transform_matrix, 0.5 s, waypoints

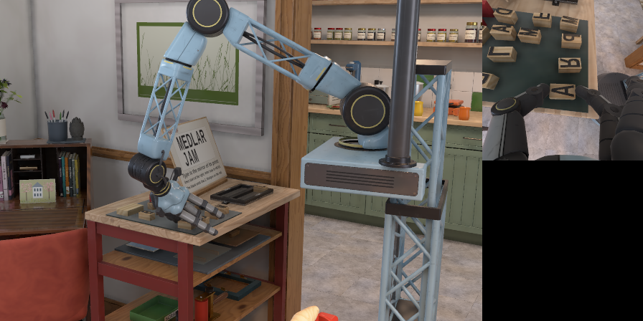R 601 32 31, -8 -68 -72, -99 10 2, 47, tips 0 -36 175, 30 116 164, 0 34 178, -30 119 162. Base. Camera -229 1670 616, 36 -91 -21, -93 -37 1
matrix: -0.062 -0.995 -0.084 0.601 -0.721 0.102 -0.685 0.032 0.690 0.018 -0.724 0.031; gripper: 0.047; thumb: 0.000 -0.036 0.175; index: 0.030 0.116 0.164; middle: 0.000 0.034 0.178; ring: -0.030 0.119 0.162
base: 0.000 0.000 0.000

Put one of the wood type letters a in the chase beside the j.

matrix: -0.062 -0.995 -0.084 0.601 -0.721 0.102 -0.685 0.028 0.690 0.018 -0.724 0.051; gripper: 0.032; thumb: 0.000 -0.034 0.175; middle: 0.000 0.030 0.177
